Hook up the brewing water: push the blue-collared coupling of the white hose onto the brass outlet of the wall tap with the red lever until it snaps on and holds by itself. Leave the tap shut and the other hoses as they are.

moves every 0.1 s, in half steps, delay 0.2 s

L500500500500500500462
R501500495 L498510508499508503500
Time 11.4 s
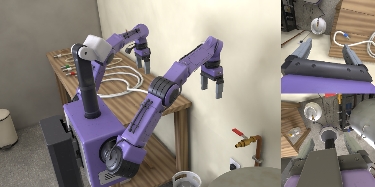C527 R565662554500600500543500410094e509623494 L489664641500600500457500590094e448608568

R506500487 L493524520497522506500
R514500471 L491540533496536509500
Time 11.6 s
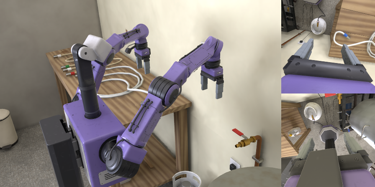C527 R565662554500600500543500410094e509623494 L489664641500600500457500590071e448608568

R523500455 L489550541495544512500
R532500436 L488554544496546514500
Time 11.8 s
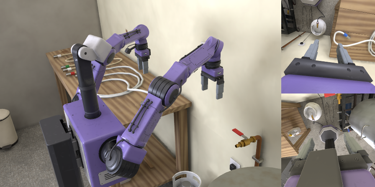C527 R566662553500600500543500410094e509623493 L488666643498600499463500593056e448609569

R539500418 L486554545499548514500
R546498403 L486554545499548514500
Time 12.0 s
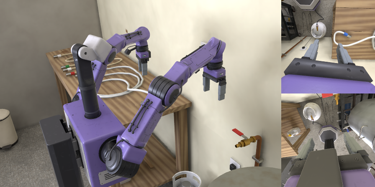C527 R568662549500600500543500410094e510622491 L487671646494600498475500597056e449609573

R550498393 L486554545501548513500e525520536
R552498392 L487556546502548515500
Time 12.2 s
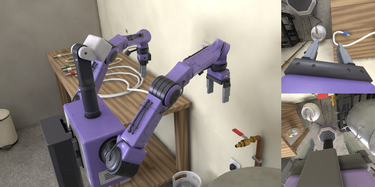C527 R571662543500600500543500410094e510620487 L486675650490600498488500599056e450610577

R551500395 L488556548503548514500
R546500403 L488556548503548514500
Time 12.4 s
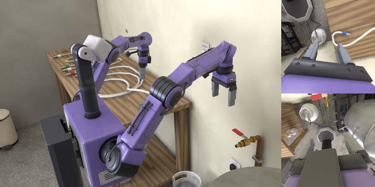C527 R575662534500600501543501410094e511618482 L485679654486599500501500600056e452611581

R540500413 L488554548503550514500
R530500432 L487554549505550513500
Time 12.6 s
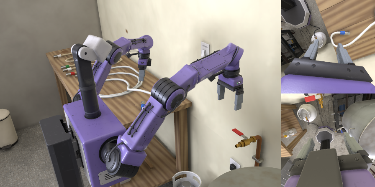C527 R579662526500600501543501410094e512618477 L484684658482598503515500599056e454613583

R522500450 L488554551506548515500
R514500471 L488554551508548514500
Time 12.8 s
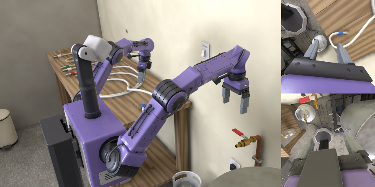C527 R582662519500600501543501410094e513617473 L484688661479598506529500596056e456615586

L490554552508548514500
L491556549509550511500
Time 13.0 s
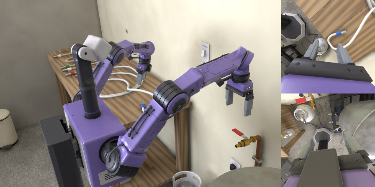C527 R584662515500600501543501410094e514618471 L482693665476597510541500591056e457616588

L491556549510550510500
L492558546510548510500e518518511
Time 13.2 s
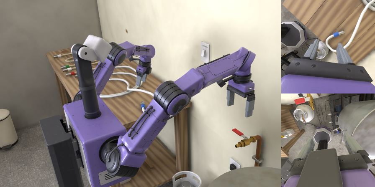C527 R585662514500600501543501410094e514618470 L482697670474595516553501585056e458618590

L492558543512548509500
L493560541512548509500
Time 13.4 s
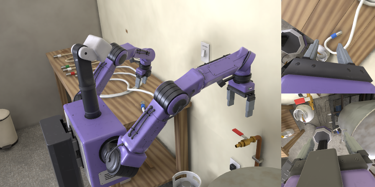C527 R585662514500600500543500410094e514618470 L481702674474594521565500576056e459619592

L494562538514550508500
L497564536514550508500
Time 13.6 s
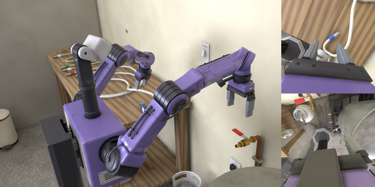C527 R585662514500600500543500410094e514618470 L480707677475593528574500567056e461621593

L497564531514550508500
L500566528515548505500
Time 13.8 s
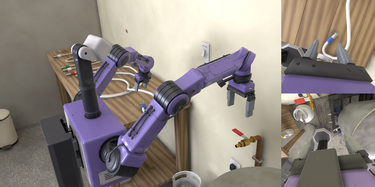C527 R585662514500600500543500410094e514618470 L480712680477591534583500556056e462622594

L501566522515548505500
L503568517515548503500
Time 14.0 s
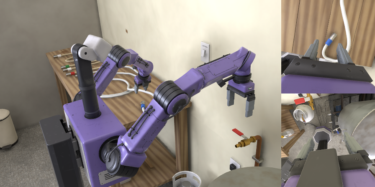C527 R585662514500600500543500410094e514618470 L480716682479590539588501547056e462624595

R499500498 L504570511515550503500
L505566509514548501500
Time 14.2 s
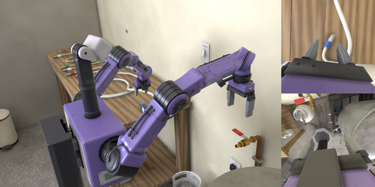C527 R585662514500600500543500410094e514618470 L480721685483588545594500535056e463625596

L505562504514544501500
L505546501511532499500
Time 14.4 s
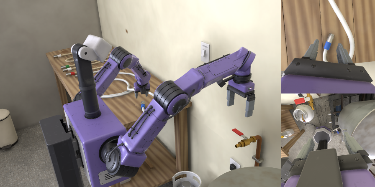C527 R585662514500600500543500410094e514618470 L480728686490585552598500518056e464626597

hold
hold
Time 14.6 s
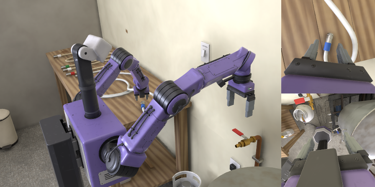C527 R585662514500600500543500410094e514617470 L480733687496583555600501506056e465628599

hold
L500502500500502500500
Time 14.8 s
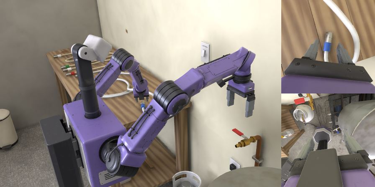C527 R585662514500600500543500410094e514617470 L481736687499582557600500501056e466630599

hold
L500500500
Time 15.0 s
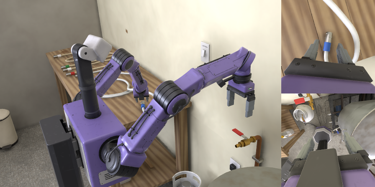C527 R585662514500600500543500410094e514617470 L481736687500582557600500501056e466630599

L500504500
L500520500
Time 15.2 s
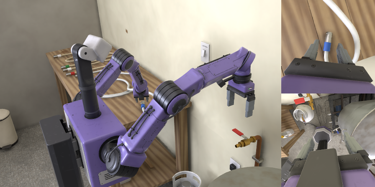C527 R585662514500600500543500410094e514617470 L481736687500582557600500500056e466630599

L500540500
L500556500
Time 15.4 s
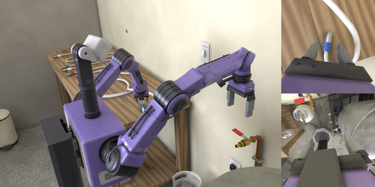C527 R585662514500600500543500410094e514617470 L481736687500582557600500500056e466630600

L501560502
L501554502
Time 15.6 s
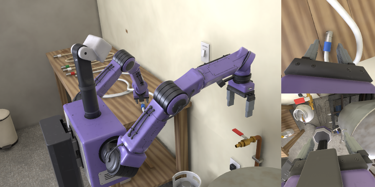C527 R585662513500600500543500410094e514617470 L481740687500582557600500500056e467631600

L500542500
hold
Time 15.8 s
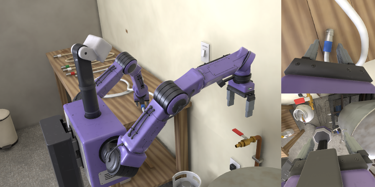C527 R585662514500600500543500410094e514617470 L481745687500582557600500500056e469635601

L499512498
hold
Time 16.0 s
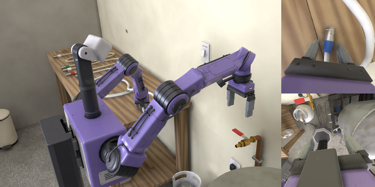C527 R585662514500600500543500410094e514617470 L481748687500582557600500500056e471638602

L500502500500500500460
L500500500500500500460
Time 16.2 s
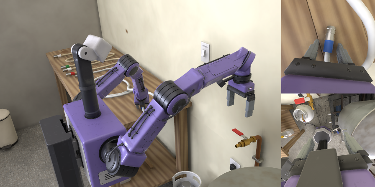C527 R585662514500600500543500410094e514617470 L481749687500582557600500500056e471639602

L500500500500500500460
L500500500500500500473
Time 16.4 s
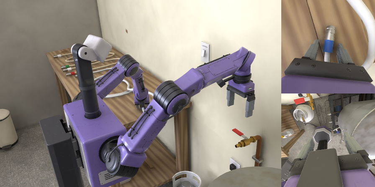C527 R585662514500600500543500410094e514617470 L481749687500582557600500500042e471639602

hold
hold
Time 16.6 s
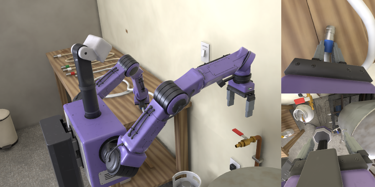C527 R585662514500600500543500410094e514617470 L481749687500582557600500500025e471639603

L500478500
L499454498
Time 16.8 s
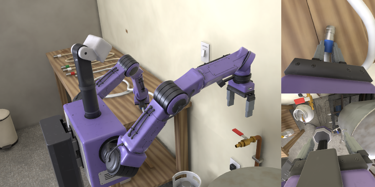C527 R585662514500600500543500410094e514617470 L481749687500582557600500500025e471639603

L501424497500500504500
L501400493501500511500
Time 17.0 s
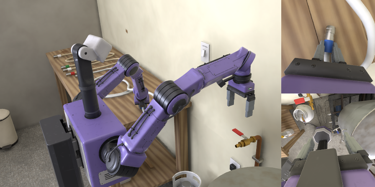C527 R585662514500600500543500410094e514617470 L481748687500582557600500500025e471639602

L501382490501500518500e479442447
L501372486500500525500e482446439
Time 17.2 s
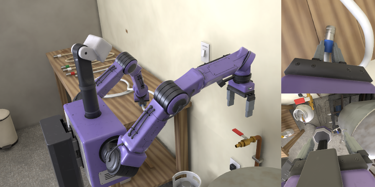C527 R585662514500600500543500410094e514617470 L481742687499582557600501500025e469635601

L504368482499500531500e483452438
L505368481500500532500e482458441
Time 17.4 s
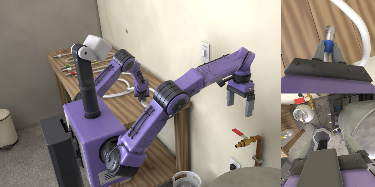C527 R585662514500600500543500410094e514617470 L481735686496582557600504500025e467630597

L507374480500498532500
L507384480501498530500
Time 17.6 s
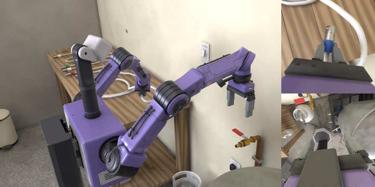C527 R585662514500600500543500410094e514618470 L482724685490581557599512500025e466626592

L505400481500498525500
L504418484500500521500
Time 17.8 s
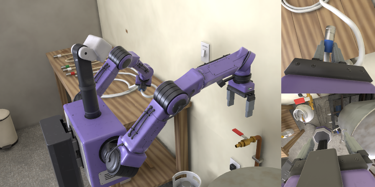C527 R585662514500600500543500410094e514618470 L482712683481580557597523500025e464623588

L503444489499500514500
hold
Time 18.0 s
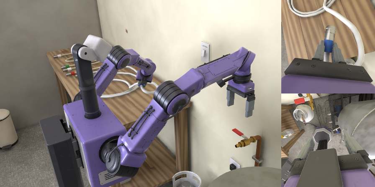C527 R585662514500600500543500410094e514618470 L482705682477579557596528501025e463621584

hold
hold
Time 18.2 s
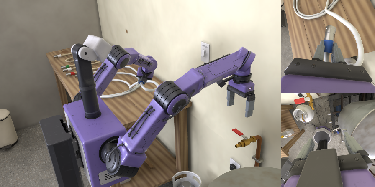C527 R585662514500600500543500410094e514618470 L483700681473577557594533501025e463620583

hold
hold
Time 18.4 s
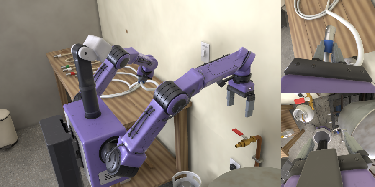C527 R585662514500600500543500410094e514618470 L483699680472577557594534501025e462619583

L515500478500510500500
L529502454500520500500
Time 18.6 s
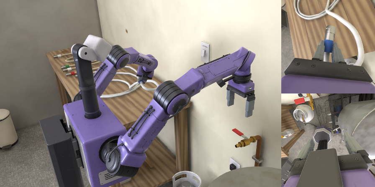C527 R585662514500600500543500410094e514618470 L483699680472577557594534501025e462619583

L548504422500532500500e472470454
L558506400500540500500e455460457
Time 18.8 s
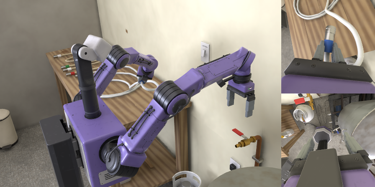C527 R585662514500600500543500410094e514618470 L484699679473577557594534498025e462619582

L567506388500546500500e447458459
L570506384500550500500e445460464
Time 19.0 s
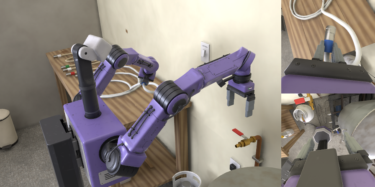C527 R585662514500600500543500410094e514618470 L488699673478577560593534490025e461618578

L572508383500550500500e446464473
L572508381499550498500e448468481
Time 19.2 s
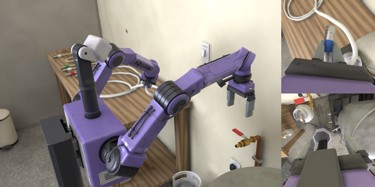C527 R585662514500600500543500410094e514618470 L492700666484577562592534481025e457614575

L573508378497550499500e454474487
L573508378497550499500e459480493
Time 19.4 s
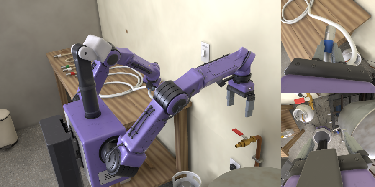C527 R585662514500600500543500410094e514617470 L499701654495577564587535466025e453611572

L571512379497550499500e466484501
L571514379499550498500e474488508
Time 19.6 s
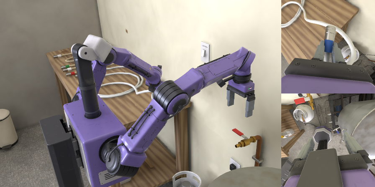C527 R585662514500600500543500410094e514617470 L505701644504577564582535454025e449609570

L573516378499550498500e483492514
L572518376500550500500e491496521
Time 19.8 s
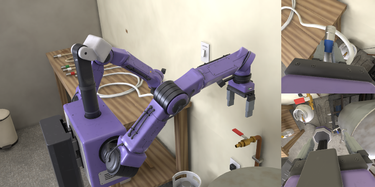C527 R585662514500600500543500410094e514617470 L509702637510577563576535445025e446608570

L572520376500550500500e501502518
L570522377497550499500e509504520
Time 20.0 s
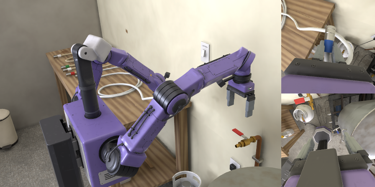C527 R585662514500600500543500410094e514617470 L517704625521577560566535433025e445607570

L569524378490544494500e516508523
L569526378482534489500e521510520
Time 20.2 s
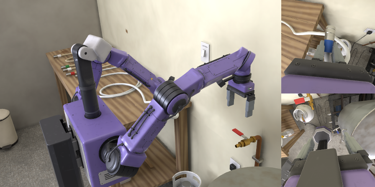C527 R585662514500600500543500410094e514617470 L522706615529577557556535425025e445607572

L568532376473522485500
L567534372467512482500
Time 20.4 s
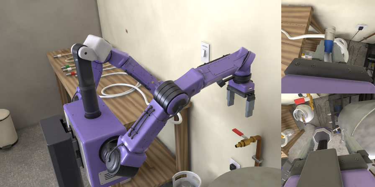C527 R585662514500600500543500410094e514617470 L527707608534577553548534419025e446608573

L568538369461506481500e542526506
L567538367459502480500e548528503
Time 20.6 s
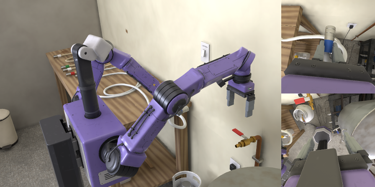C527 R585662514500600500543500410094e514617470 L533710595542580544543525413025e448609574

L568538369459502480500e550534504
L568538369459502480500e554538497
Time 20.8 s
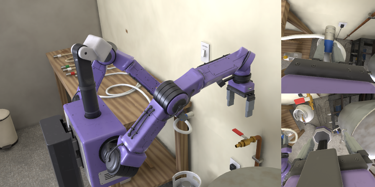C527 R585662514500600500543500410094e514617470 L539713585547581535543513411025e452611574

L568538369459502480500e556544501
L570538368459500480500e560552508
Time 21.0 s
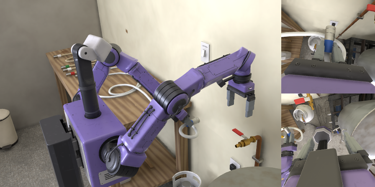C527 R585662514500600500543500410094e514617470 L545717574551582526543501410025e456613574

L571538370459500480500e564562516
L575536372460502479500e568572523
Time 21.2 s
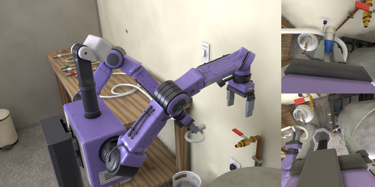C527 R585662514500600500543500410094e514617470 L550720564555582516543489410025e460617574

L576534379460502479500e568582526
L579530388461502481500e567590524
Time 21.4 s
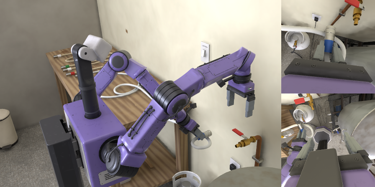C527 R585662514500600500543500410094e514618470 L556723553559580508543477413025e466621575

L579526409470500483500e559594524
L577520433480500489500e552588514
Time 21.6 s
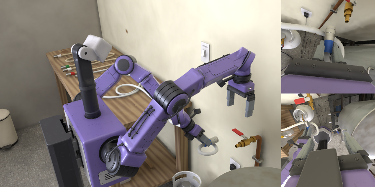C527 R585662514500600500543500410094e514617470 L562726544564577499541465415025e471628577

L568514466489500493500e536570507
L556508489e524550502
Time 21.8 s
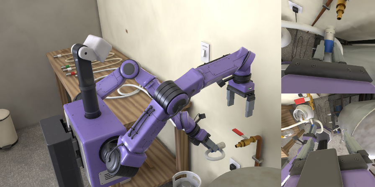C527 R585662514500600500543500410094e514617470 L568729536567574493539457419025e476635579

L535502501
L518498504
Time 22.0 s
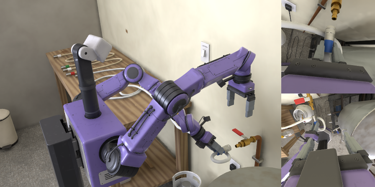C527 R585662514500600500543500410094e514617470 L574730533568573491539454420025e480642579

hold
hold
